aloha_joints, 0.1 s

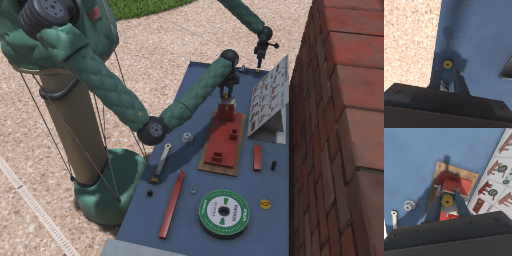R joints 43 12 -61 95 44 -105 124, 702 103 167, 0 -1 -100, 87 49 0, 32. L joints 75 51 -111 63 96 -57 13, 854 586 63, 0 0 -100, -1 -100 0, 25. Torso joints 869. Base. Camera 801 -1126 1131, -15 70 -70, 98 22 0
[1.310, 0.882, -1.930, 1.103, 1.669, -0.993, 0.220, 0.23, 0.757, 0.216, -1.063, 1.651, 0.762, -1.828, 2.173, 0.29, 0.869, 0.000, 0.000, 0.000]

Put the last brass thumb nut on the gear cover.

[1.309, 0.883, -1.930, 1.104, 1.668, -0.991, 0.220, 0.23, 0.830, 0.255, -1.159, 1.655, 0.852, -1.761, 1.735, 0.29, 0.870, 0.000, 0.000, 0.000]
